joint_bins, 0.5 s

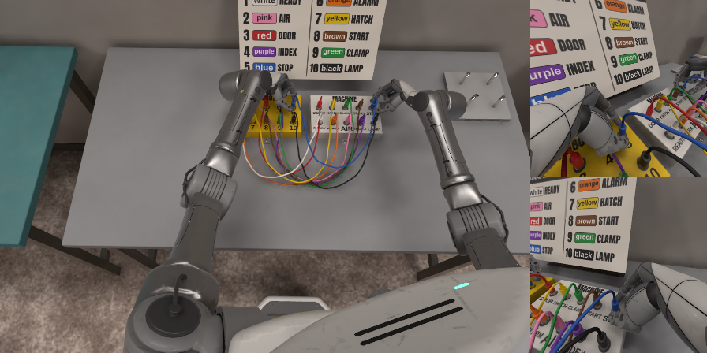R joints 35 21 -11 65 53 -52 15, 779 -218 61, -1 59 -81, 100 0 -1, 11, tips 16 32 134, 17 70 135, 7 47 73, -11 46 64. L joints 48 9 -15 48 58 -54 0, 783 42 61, -20 -55 -81, -95 32 1, 11, tips 15 -31 134, 16 -69 135, 7 -47 78, -11 -44 71. Torso joints 892. Base. Camera 107 113 1040, 40 1 -92, 2 -100 0

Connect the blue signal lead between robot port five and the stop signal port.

128 130 129 132 128 125 130 24 128 128 128 127 127 128 127 128 133 128 126 132 125 131 128 140 125 122 135 23 128 128 128 128 128 128 128 128 129 128 128 128 128 128 128 128
